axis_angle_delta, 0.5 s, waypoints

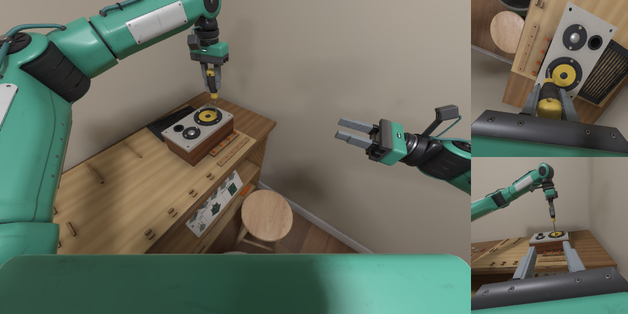R 448 -283 268, 50 87 0, 87 -50 0, 48. L 676 77 277, 0 0 -100, 42 91 0, 33. Base. Head 0 50. Camera 130 -2 539, 63 0 -77, 0 -100 0

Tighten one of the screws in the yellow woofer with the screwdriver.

right position: 0.0 0.0 0.0; rotation: 0.31 0.94 0.12 0.6
left position: -0.2 0.1 0.4; rotation: 0.00 0.01 1.00 40.9; gripper: 0.0
base: 0.0 0.0 0.0
